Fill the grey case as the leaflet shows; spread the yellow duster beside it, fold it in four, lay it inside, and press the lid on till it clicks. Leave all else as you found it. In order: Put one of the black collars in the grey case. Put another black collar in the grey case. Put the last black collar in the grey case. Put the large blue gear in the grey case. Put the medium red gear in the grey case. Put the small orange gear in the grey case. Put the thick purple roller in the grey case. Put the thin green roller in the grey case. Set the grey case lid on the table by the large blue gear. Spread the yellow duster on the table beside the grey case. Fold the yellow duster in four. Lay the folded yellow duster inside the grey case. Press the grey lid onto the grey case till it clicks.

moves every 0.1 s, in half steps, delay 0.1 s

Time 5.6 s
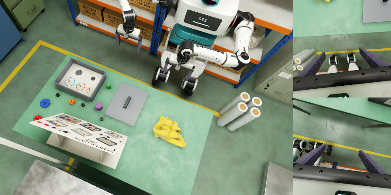C565 R496769460500600500405500530128e477705533 L569760404500600500405500530128e642708401

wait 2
R502500498500502498500
R503502495499504496500
R507504495497506496500e498514500
R511504490497510494500e498518500
R512502486497512492500
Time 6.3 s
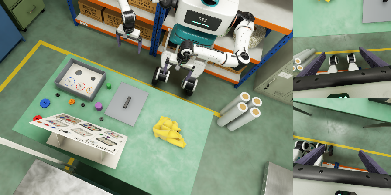C565 R497770459502600499406503534128e477706532 L569760404500600500405500530128e642708401

R515504483498512490500
R519504479498514488500
R524504476498516486500e495526485 Le500500502
R528502471498514486500
R531500466498514488500e493526471
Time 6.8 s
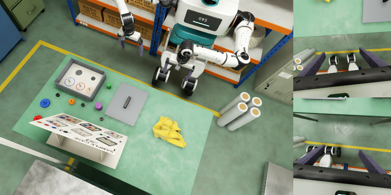C565 R502770453513599496412514546128e476714529 L569760404500600500405500530128e642708401

R533498464498514488500e494516466
R536492462500514488500e494514463
R540492461502512489500e494512452
R540488459503510491500e495510448
R538484459503510493500e497504446
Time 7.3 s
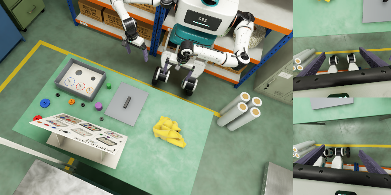C565 R512769443523597494421522557128e475719518 L569760404500600500405500530128e642708401

R536482462503510495500e499496445
R534480462504508499500e499484445
R531478465505508503500e502478441
R525476467505508505500e503472447
R522476472505510507500e504466453
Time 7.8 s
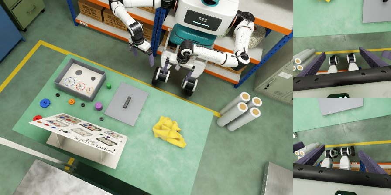C565 R522764433523597497426519564128e475717502 L569760404500600500405500530128e642708401

R516476475506510509500e507462454 Le498500500
R511476478504510512500
R505476481502510514500e511458466
R501476484502510514500e512448472
R499476484502510514500e511454478
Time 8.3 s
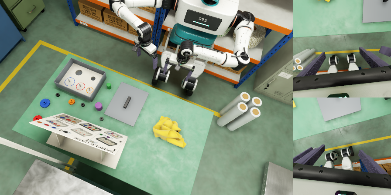C565 R525757427512599499431509572128e477707490 L569760404500600500405500530128e642708401

R498478488502508512500e511464480
R496480490502508510500e510470484
R495484493499508508500e509472490
R495490495499506508500e507476495
R497494496e505484495
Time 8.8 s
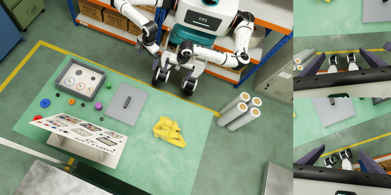C565 R524752424502600500437501578128e480697485 L569760404500600500405500530128e642708401

R500496498500502502500
hold
R498500500
hold
hold
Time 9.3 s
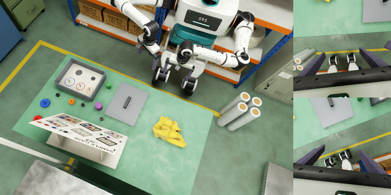C565 R524751423500600500438500578128e481695484 L569760404500600500405500530128e642708401

B500500498
B502500492
B504500482
B506500471
L498500500 B508500460
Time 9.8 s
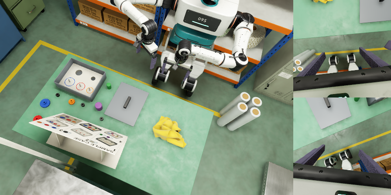C565 R520751426500600500441500581128e480695487 L565760405500600500406500534128e639708400

R498500502 B510499451
L498500500 B512499443
B514499436
B515499431
B515499427
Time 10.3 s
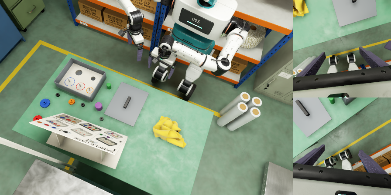C565 R503751442500600500459500591128e477695508 L542760412500600500415500553128e615708391

L498500502 B515499424
R500500502 B516499422
B516499423
B516499425
B515499429
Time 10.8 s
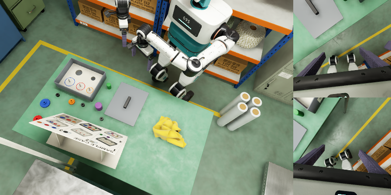C565 R485751469500600500488500599128e480695540 L514760429500600500434500575128e578708388

B514499433
B512499440
B511500448
L502500498 B509500456
R500500498 B507500466
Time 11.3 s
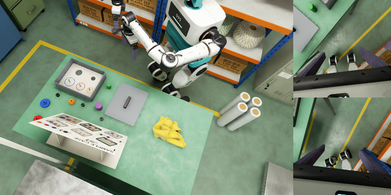C565 R477751493500600500511500599128e489695565 L496760447500600500454500589128e548708393

R500500498 B505500476
B503500487
R500500498 L502500498 B503500496
B511500500
R500500498 B524500501
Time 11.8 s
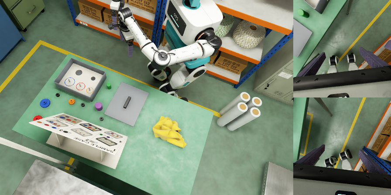C565 R476751499500600500517500599128e493695571 L492760452500600500459500591128e538708396

B538500500
B549500500
B556500500
B559500500
B560500500
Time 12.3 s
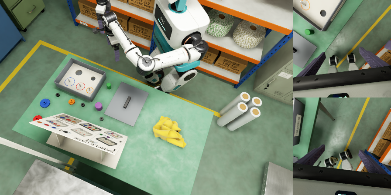C565 R453751488500600500517500599128e473695562 L469760442500600500459500591128e519708387

B558500500
B553500500
B544500500
B532500500
B520500500
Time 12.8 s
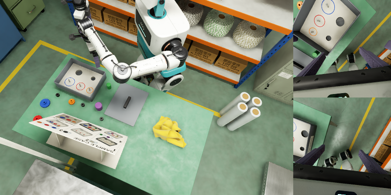C565 R427751477500600500517500599128e445695550 L443761430500600500459500591128e491708374

hold
B500500505
B498500514
B500500524
B501500534
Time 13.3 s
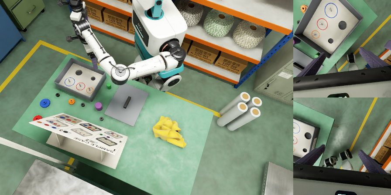C565 R424751472500600500514500599128e439695546 L441760427500600500457500590128e488708371

R500500498 L500500498 B501500542
B500500550
R500500498500498500500 L500500498 B500500557
R500500498 L500500498 B500500563
B500500568
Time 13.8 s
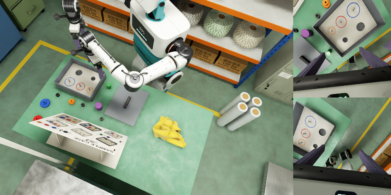C565 R424751449500600500495500600128e427695527 L450760408500600500441500580128e505708363

B500500573
B500500577
B500500579
L502500500 B500500579
B500500579
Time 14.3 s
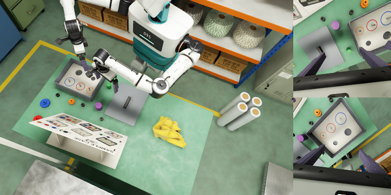C565 R434751415500600500466500594128e414695491 L470760383500600500420500560128e535708356

L500500500 B500500578
B500500575
B500500571
B500500567
B500500562
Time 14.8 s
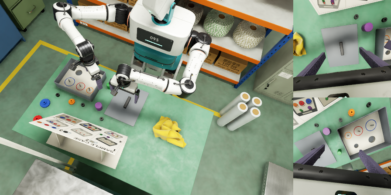C565 R452751386500600500441500581128e412695452 L496760365500600500406500535128e567709358

B500500555
B500500547
B500500538
L498500500 B500500530
R498500500 B500500521
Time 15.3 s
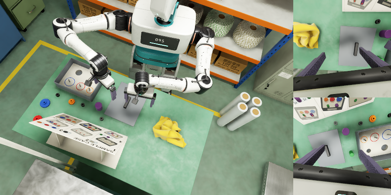C565 R468751370500600500427500568128e417695425 L515760357500600500401500517128e587709364

B500500511
R498500502500502500500 L498500500
hold
hold
hold
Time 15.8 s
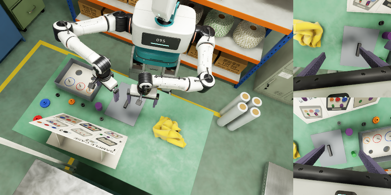C565 R470751368500600500426500567128e418695420 L518760357500600500401500514128e591708366

R497506494500498500460
R494516487500496500460
R488532474500492500460
R481548461500488500500
R475562449500486500500
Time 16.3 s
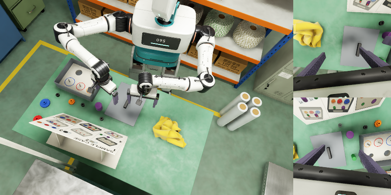C565 R468756364500600500422500563116e418696419 L518760357500600500401500514128e591708366

R474570441498484500460
R472572440498484500460
R472572442498484500500
R475566445498486500500
R478558455498488500500
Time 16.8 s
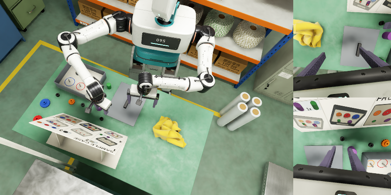C565 R461775348500600501414500551048e422705412 L518760357500600500401500514128e591708366

R488544474498492500500
R496530490
R500514498
Re500496500
hold
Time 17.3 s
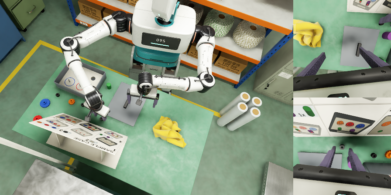C565 R459784343500600501412500547048e424709409 L518760357500600500401500514128e591708366

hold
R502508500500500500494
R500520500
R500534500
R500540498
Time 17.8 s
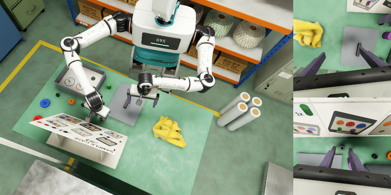C565 R459787343500600500412500547048e424709409 L518760357500600500401500514128e591708366

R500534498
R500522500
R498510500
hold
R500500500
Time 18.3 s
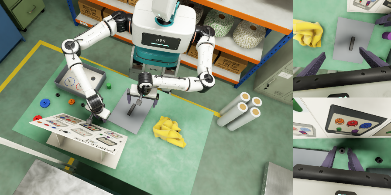C565 R459794343500600500412500547042e425713408 L518760357500600500401500514128e591708366

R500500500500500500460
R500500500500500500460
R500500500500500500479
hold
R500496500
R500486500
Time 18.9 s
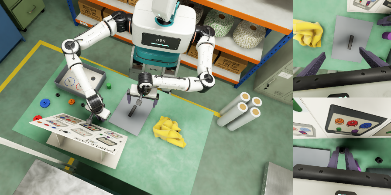C565 R459794343500600500412500547021e425713408 L518760357500600500401500514128e591708366

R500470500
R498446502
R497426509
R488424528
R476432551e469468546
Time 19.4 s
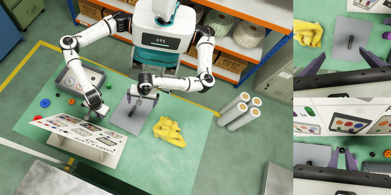C565 R459780344500600500412500547021e423708410 L518760357500600500401500514128e591708366

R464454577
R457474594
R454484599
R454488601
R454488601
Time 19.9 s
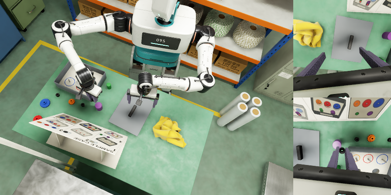C565 R447770367500600499412500547021e411705430 L518760357500600500401500514128e591709366

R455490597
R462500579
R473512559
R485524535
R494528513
